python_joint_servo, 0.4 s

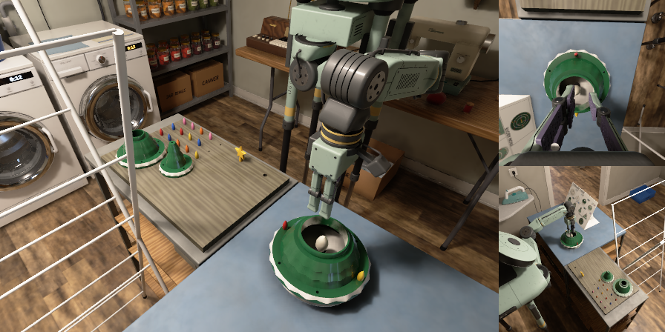R joints -78 107 78 84 -106 -103 82, 679 305 179, 0 1 -100, -100 3 0, 24. Torso joints 604. Base. Camera 1077 446 591, -59 -49 -63, -64 77 1
arm.servo_j([-1.367, 1.869, 1.367, 1.472, -1.847, -1.793, 1.435])
arm.gripper.move(0.024)
torso.move(0.604)
base.move(0.000, 0.000, 0.000)

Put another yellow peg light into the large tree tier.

arm.servo_j([-1.352, 1.863, 1.305, 1.648, -1.892, -1.804, 1.537])
torso.move(0.605)
